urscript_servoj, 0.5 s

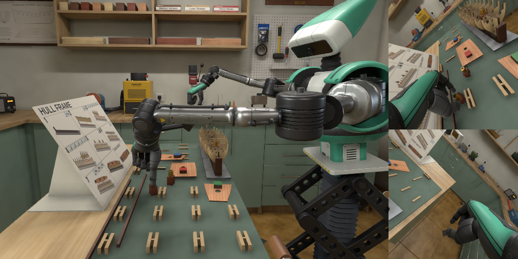R joints 85 77 -61 87 91 -70 -8, 547 -439 173, 0 0 -100, 96 29 0, 4, tips 15 33 124, 16 61 125, 6 44 74, -10 40 66, -21 39 60. L joints 90 46 -84 57 119 -73 -70, 612 277 54, 1 0 -100, -27 96 0, 13, tips 15 -27 124, 15 -66 126, 6 -44 74, -10 -40 66, -21 -40 59. Torso joints 245. Base. Camera 442 970 335, 8 -98 -19, -100 -8 1
servoj([1.4759, 1.3521, -1.0680, 1.5222, 1.5961, -1.2213, -0.1481]) # right
rq_move(244) # right
set_thumb([0.015, 0.033, 0.124]) # right
set_index([0.016, 0.061, 0.125]) # right
set_middle([0.006, 0.044, 0.074]) # right
set_ring([-0.010, 0.040, 0.066]) # right
set_little([-0.021, 0.039, 0.060]) # right
servoj([1.5758, 0.8045, -1.4597, 0.9902, 2.0832, -1.2750, -1.2184]) # left
rq_move(222) # left
set_thumb([0.015, -0.027, 0.124]) # left
set_index([0.015, -0.066, 0.126]) # left
set_middle([0.006, -0.044, 0.074]) # left
set_ring([-0.010, -0.040, 0.066]) # left
set_little([-0.021, -0.040, 0.059]) # left
set_torso([0.245])
set_base([0.000, 0.000, 0.0000])

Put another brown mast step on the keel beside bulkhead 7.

set_ring([-0.010, 0.040, 0.065]) # right
servoj([1.5726, 0.8062, -1.4591, 0.9930, 2.0824, -1.2724, -1.2195]) # left
rq_move(242) # left
set_thumb([0.015, -0.031, 0.124]) # left
set_index([0.016, -0.059, 0.125]) # left
set_ring([-0.010, -0.040, 0.065]) # left
set_base([0.000, 0.000, 0.0002])
